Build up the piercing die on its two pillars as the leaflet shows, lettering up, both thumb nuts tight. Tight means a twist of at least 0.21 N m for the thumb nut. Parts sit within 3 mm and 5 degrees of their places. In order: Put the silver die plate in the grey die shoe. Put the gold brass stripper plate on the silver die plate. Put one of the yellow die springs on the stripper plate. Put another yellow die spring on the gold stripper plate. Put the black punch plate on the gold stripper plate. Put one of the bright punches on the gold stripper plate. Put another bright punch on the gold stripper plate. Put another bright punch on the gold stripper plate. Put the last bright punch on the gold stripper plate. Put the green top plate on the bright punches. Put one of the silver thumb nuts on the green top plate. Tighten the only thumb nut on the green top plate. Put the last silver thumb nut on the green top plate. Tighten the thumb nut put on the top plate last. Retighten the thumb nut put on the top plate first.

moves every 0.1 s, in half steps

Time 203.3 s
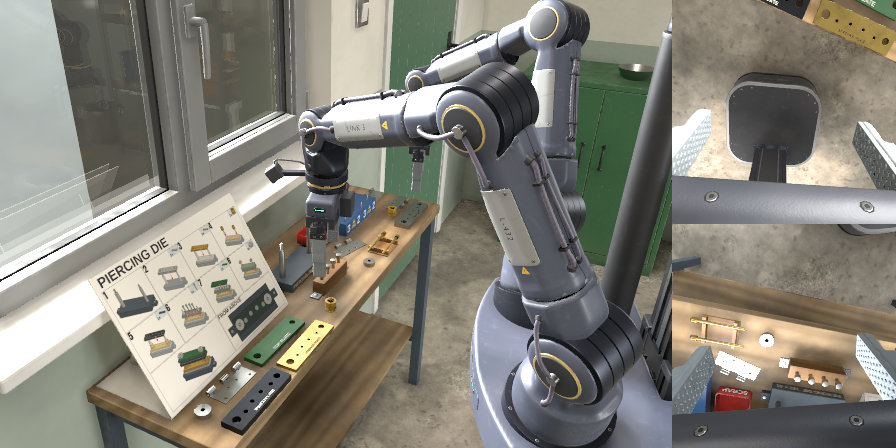C528 R552646586500600500482500402110e603550539 L499637480500600500518500598110e546553422

R502498498 L502498498
B501497498
B504489493
B509478487
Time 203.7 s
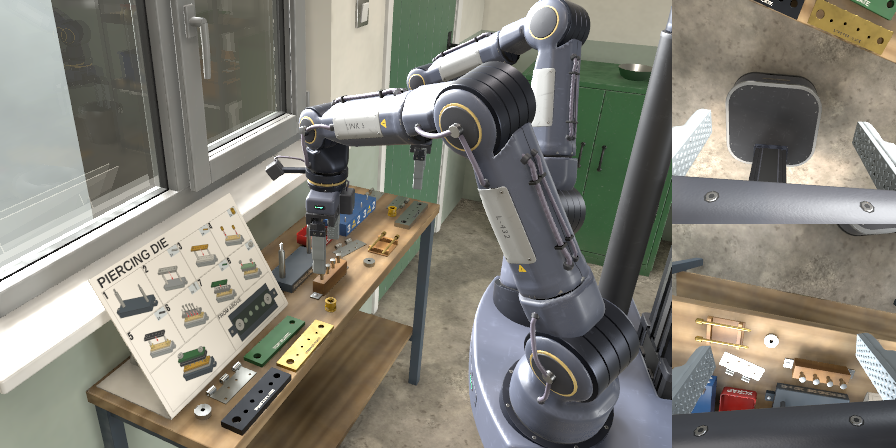C528 R553645589500600500481500402110e604550541 L499636484500600500519500598110e546553425

B513466481
R499502504 B516457475
L502500502 B518449470
B520443466
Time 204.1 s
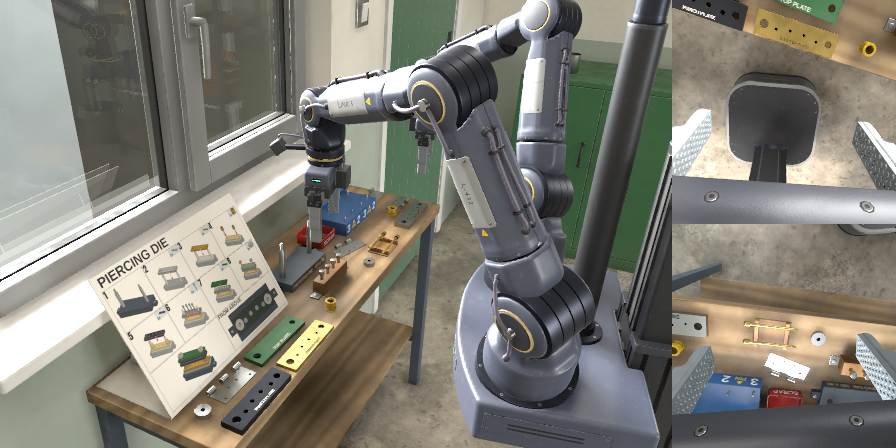C528 R561646614500600500473500404110e607550560 L498637514500600500527500596110e540553448

B521440465
B522439465
B522438464
B521442466
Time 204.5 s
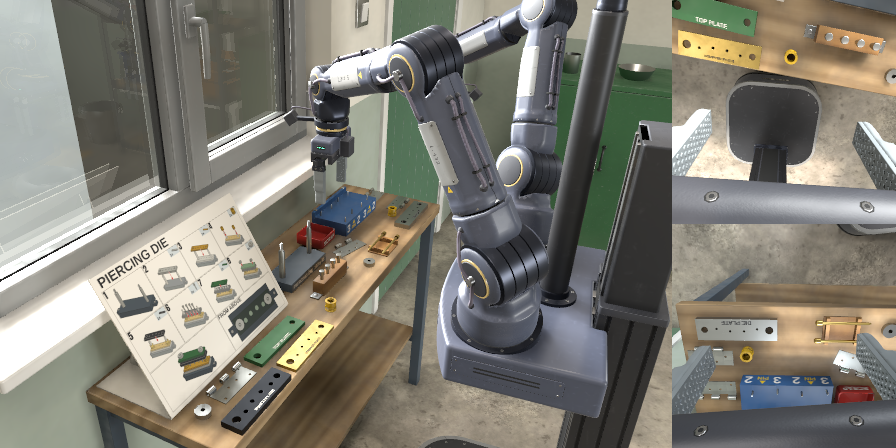C528 R574646646500600500463500407110e614550587 L501637553500600500537500593110e536553483

B519448469
B517454473
B514462478
B510474485
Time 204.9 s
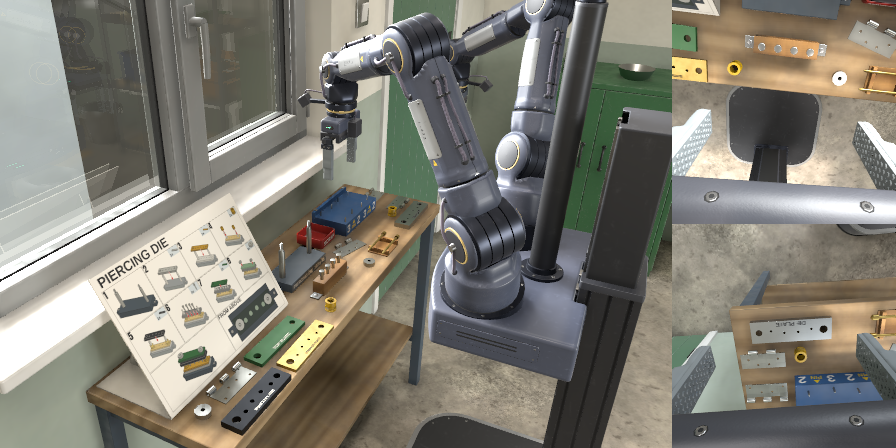C528 R586646668500600500456500410110e622550607 L506637580500600499544501590110e536553509

B506485491
hold
hold
hold
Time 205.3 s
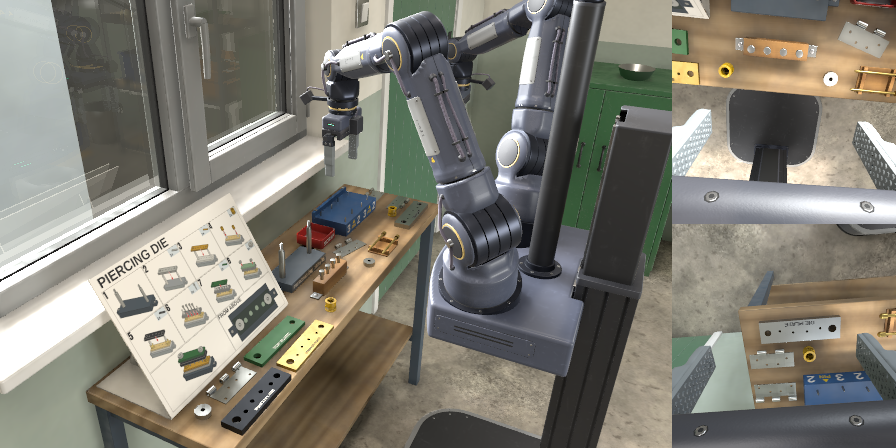C528 R587646670500600500455500411110e624550611 L507637583500600500545500589110e536553514

hold
hold
hold
hold
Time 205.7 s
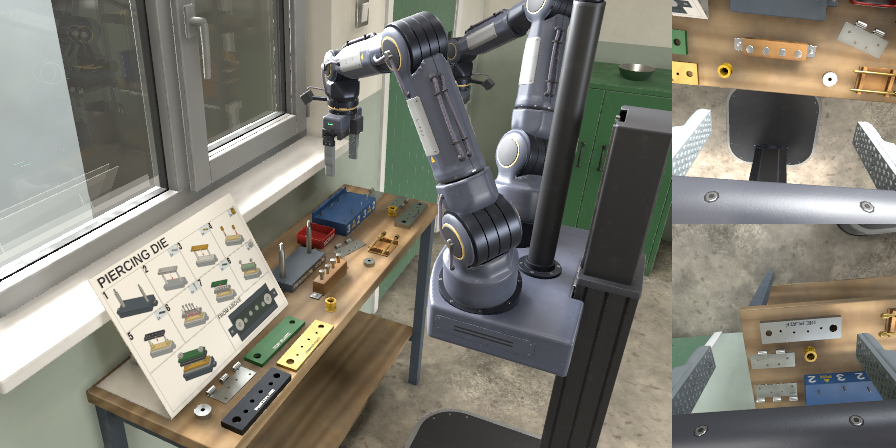C528 R587646670500600500455500411110e623550611 L507637583500600500545500589110e536553515

R486500499500490500460 L496498481500506500460
R469504503500480500460 L492500463500514500460
R447516507502462500460 L484502441502524500460
R432532510502446500500 L480504424502532500500
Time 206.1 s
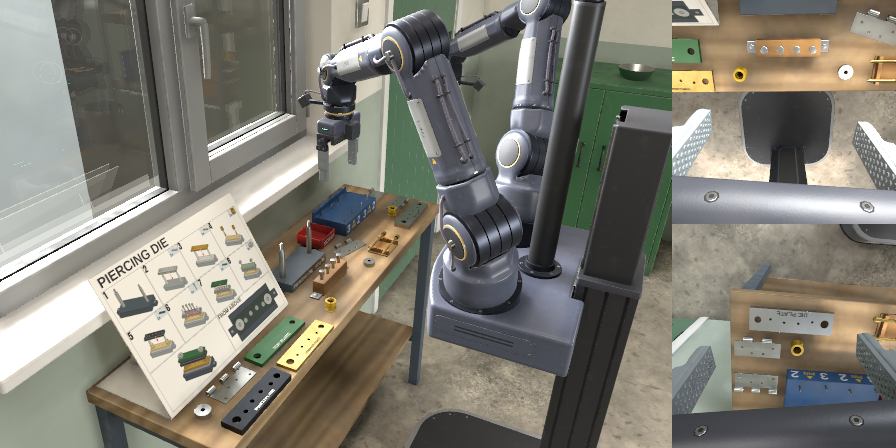C528 R581648671500600500470500405110e621551615 L505637576500600500554500584110e535552509

R432554510500438500500 L479506418500534500500
R441574510500434500467 L477512415500536500460
R458584507502434500500 L479516418500536500471
R467592503502432502500 L479520416500536500500
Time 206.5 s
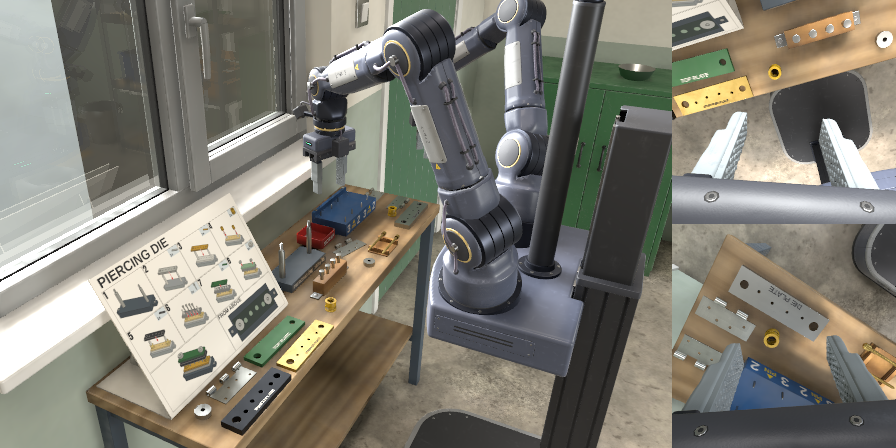C528 R567665674500600500524500403064e612558628 L499640557500600501577499564055e535550495

R477594501500432502500 L481526418498536500500
R484596501500434500500 L479530420498536500500
R487598501502434500500 L480538422500536500500
R492596500502434500500 L481544426500536502500
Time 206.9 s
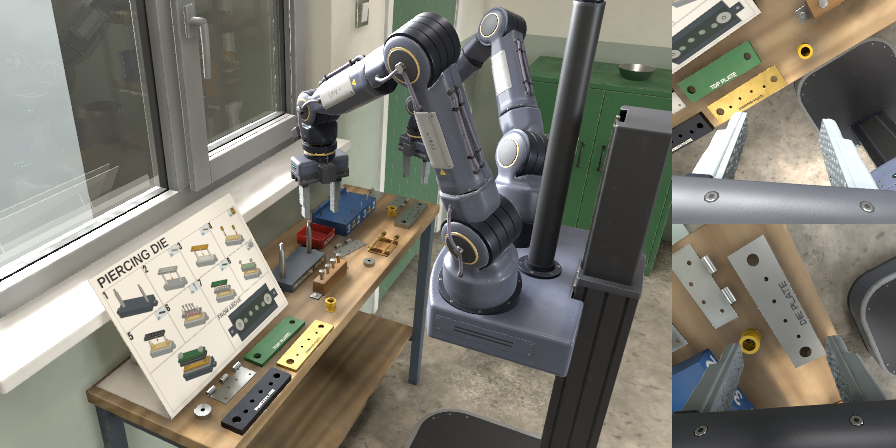C528 R563687674501600500568499427064e605569640 L495648540500600501591499541055e535550486

R496582499502442500500 L484548433500536502500
R498570500502452502500 L485554437500536500500
R500548498500466502500 L486562442500536500500
R502532498500478500500 L487570446500536500500
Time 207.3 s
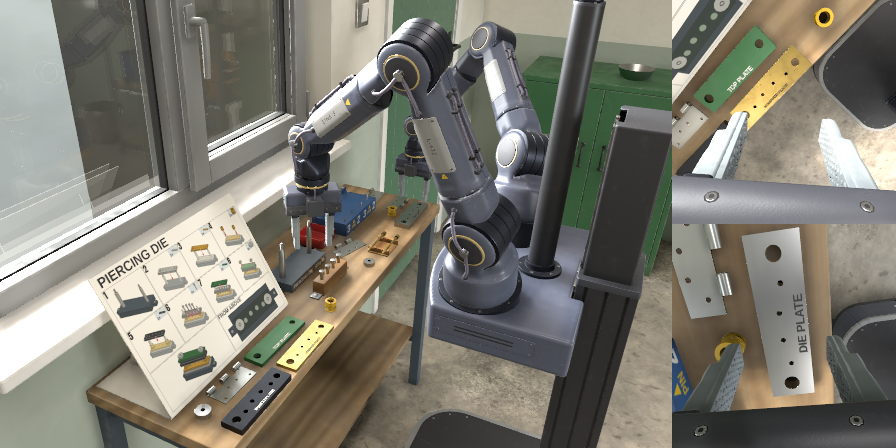C528 R563701675500600500588500452064e603579648 L491661527500600500599500515055e532551483

R500514498 L487574454500536500500
R500502498502498500500 L490574461500536502500
L493576468500536502500
R502496498500500500500 L495578474500534500500
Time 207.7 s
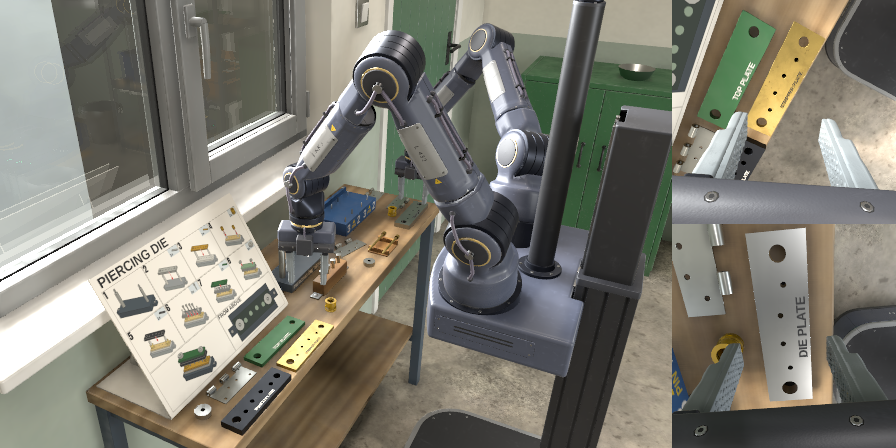C528 R563702675500600500589500455064e602580649 L489678520500600500599500488055e523556484

L496582481500534500500
L497582485500536502500
L499580487500534502500
L500572492500530500500
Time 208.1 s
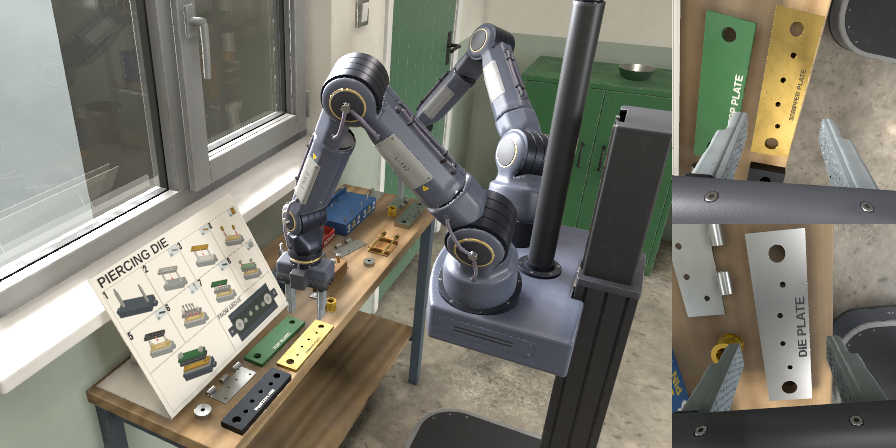C528 R563702675500600500589500455064e602580649 L488696517500600500593500463055e510565489

L501552496502522500500
L500532498502514500500
L502514498500508502500
hold
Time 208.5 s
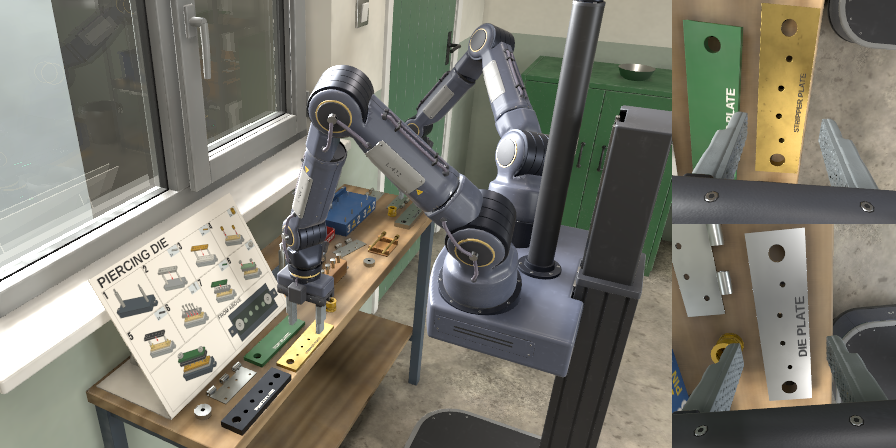C528 R563702675500600500589500455064e602580649 L488702517500600500589500454055e505571492

L502500498500500500500
L500500498
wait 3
L500498498
R502498498
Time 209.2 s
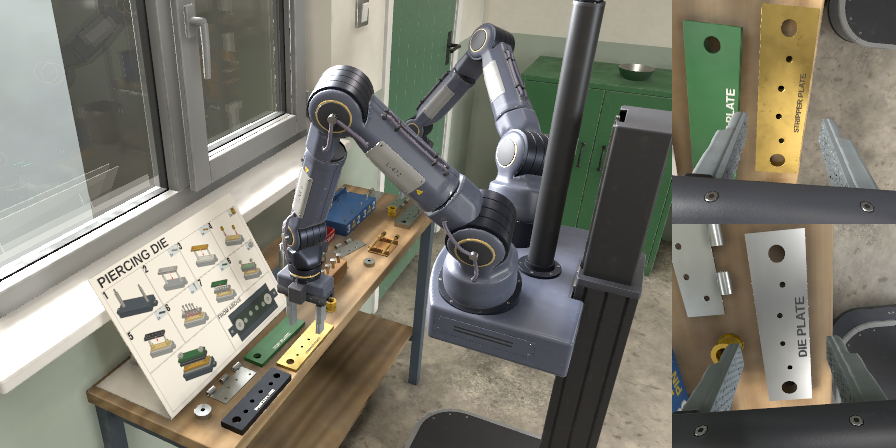C528 R563702675500600500589500455064e602580649 L488702517500600500589500454055e505571492

hold
L502498498
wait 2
R500514498
R500530498
